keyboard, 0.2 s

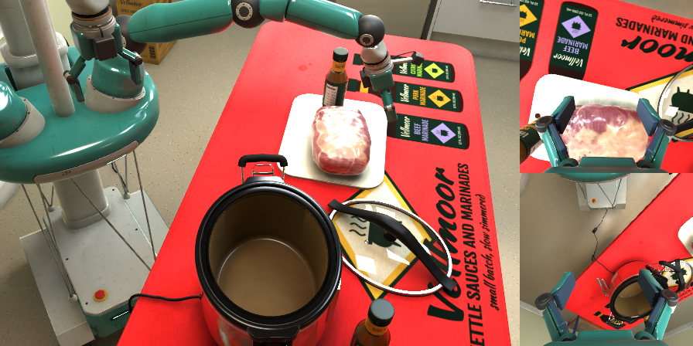R -262 563 776, 0 100 0, 85 0 53, 96. L 359 806 1063, 39 92 -1, -3 0 -100, 94. Camera 970, 2 70 71, 100 -3 0

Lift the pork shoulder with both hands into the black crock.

R> f1 L> f2
